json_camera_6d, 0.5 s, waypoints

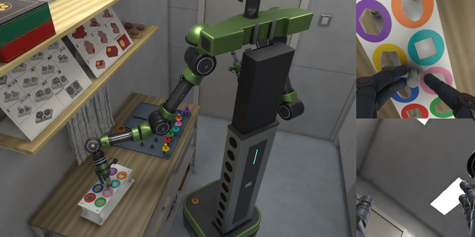R 369 -423 1747, -8 -87 -49, 49 39 -78, 126, tips 0 -75 146, 12 74 147, -12 74 147. L -374 337 1519, -3 77 64, 65 50 -57, 24, tips 0 21 146, 12 -20 147, -12 -20 147. Base. Camera 2122, 1 -78 -63
{"right": {"position": [0.369, -0.423, 1.747], "rotation": [-0.867, 0.304, -0.395, 0.492, 0.389, -0.779], "gripper": 0.126, "thumb": [0.000, -0.075, 0.146], "index": [0.012, 0.074, 0.147], "middle": [-0.012, 0.074, 0.147]}, "left": {"position": [-0.374, 0.337, 1.519], "rotation": [0.761, -0.396, 0.514, 0.648, 0.502, -0.573], "gripper": 0.024, "thumb": [0.000, 0.021, 0.146], "index": [0.012, -0.020, 0.147], "middle": [-0.012, -0.020, 0.147]}, "base": [0.000, 0.000, 0.000]}

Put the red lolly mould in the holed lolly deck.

{"right": {"position": [0.369, -0.423, 1.747], "rotation": [-0.867, 0.304, -0.395, 0.492, 0.389, -0.779], "gripper": 0.126, "thumb": [0.000, -0.075, 0.146], "index": [0.012, 0.074, 0.147], "middle": [-0.012, 0.074, 0.147]}, "left": {"position": [-0.367, 0.287, 1.505], "rotation": [0.813, -0.353, 0.463, 0.581, 0.534, -0.614], "gripper": 0.054, "thumb": [0.000, 0.038, 0.146], "index": [0.012, -0.037, 0.147], "middle": [-0.012, -0.036, 0.147]}, "base": [0.000, 0.000, 0.000]}
